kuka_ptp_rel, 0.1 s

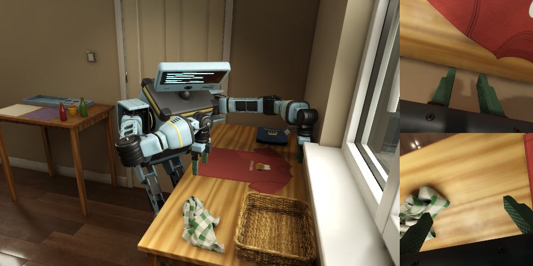R joints 122 33 -74 118 96 -104 54, 432 -117 911, 0 -1 -100, -52 86 -1, 110. L joints 132 35 -91 64 95 -97 65, 651 303 917, -1 0 -100, -60 80 1, 34. Torso joints 312. Base. Camera 1294 -827 1508, -72 59 -37, 62 78 3

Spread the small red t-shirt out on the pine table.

R: PTP_REL {A1 -0.14, A2 -0.11, A3 -0.14, A4 -0.63, A5 -0.19, A6 0.04, A7 -0.54}
L: PTP_REL {A1 -0.22, A2 -0.59, A3 -0.09, A4 -1.21, A5 -0.04, A6 0.06, A7 -0.63}
SET_base({forward -22.1, left -5.7, turn_left -0.08})
